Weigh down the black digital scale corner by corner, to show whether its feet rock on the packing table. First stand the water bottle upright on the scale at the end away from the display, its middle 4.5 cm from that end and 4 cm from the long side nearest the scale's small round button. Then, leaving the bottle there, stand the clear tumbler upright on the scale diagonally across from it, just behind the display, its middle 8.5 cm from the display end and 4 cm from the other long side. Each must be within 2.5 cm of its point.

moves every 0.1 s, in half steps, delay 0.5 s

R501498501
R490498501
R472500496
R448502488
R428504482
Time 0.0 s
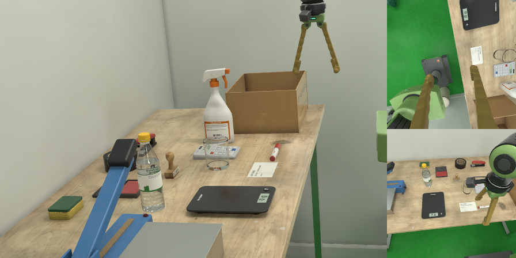C516 R578590671500600500404500527096e702483732

R413506477
R403506473
R399506471
R399506471499500501495
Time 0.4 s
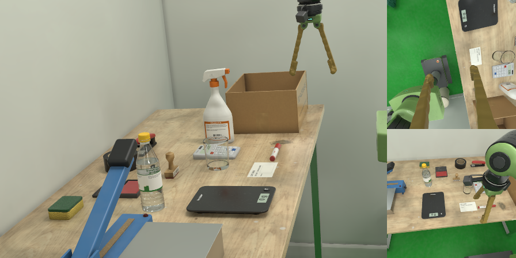C516 R574590670500600500404500527096e700483731

R399506474
R399506474500500503490
R399506471
R399506471499500501494
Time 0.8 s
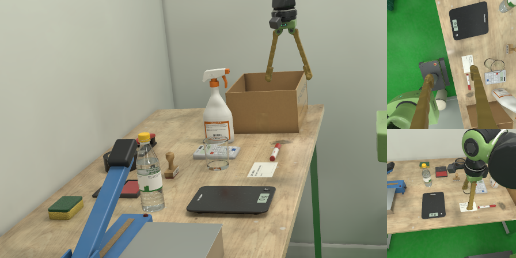C516 R555592664501600500404501527096e682482723

R399506474
R400506473500500503494
R402506471
R399506471499500501493
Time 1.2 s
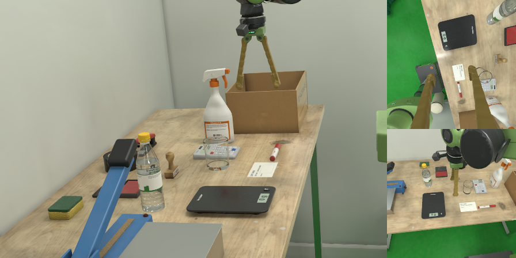C516 R533594657501600500404500527086e661484714

R398506473499500501500
R398506473500500503494
R400506473
R400506473499500501495
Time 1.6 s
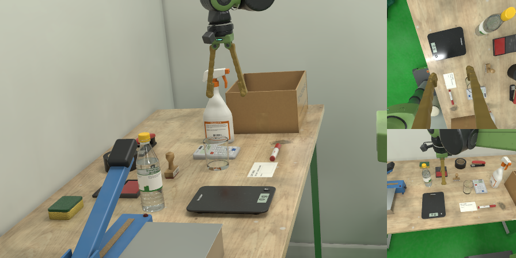C516 R511596651500600500404500527076e641491707

R402506474
R406506476
R416508477
R427510481
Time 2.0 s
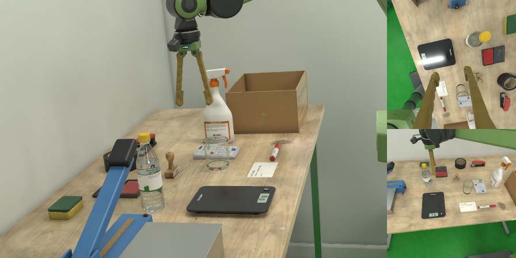C516 R489597644500600500404500527066e622502699

R442512485
R462514492
R479514495
R492510500
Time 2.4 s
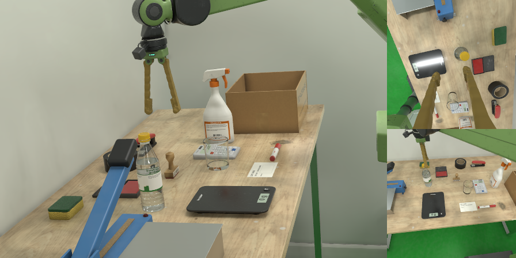C516 R468599638501600500404501527061e602518693

R497504503
R500500503
hold
hold
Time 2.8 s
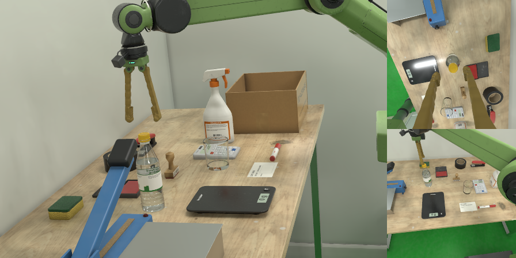C516 R457603635501600500404501527061e590533689

hold
hold
hold
R501496504
